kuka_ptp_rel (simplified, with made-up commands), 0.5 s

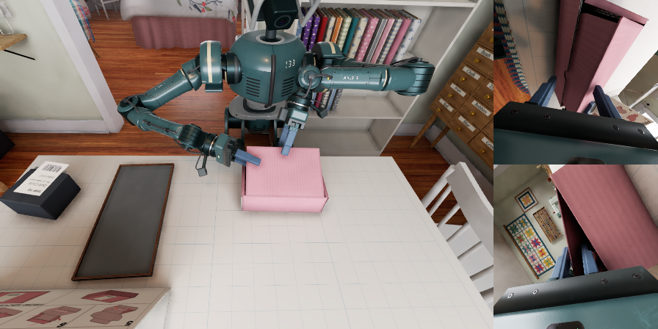R joints 47 62 -53 123 108 -21 -108, 451 -81 103, 40 90 -17, -34 -2 -94, 22. L joints 109 31 -90 127 78 -74 2, 399 8 114, 47 -29 -83, 86 -6 51, 70. Torso joints 266. Base. Camera 892 -151 584, -67 7 -74, 7 100 3

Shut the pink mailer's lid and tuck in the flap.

R: PTP_REL {A1 -14.93, A2 10.41, A3 16.31, A4 2.97, A5 20.82, A6 -4.19, A7 -18.23}
R: GRIP(21.9)
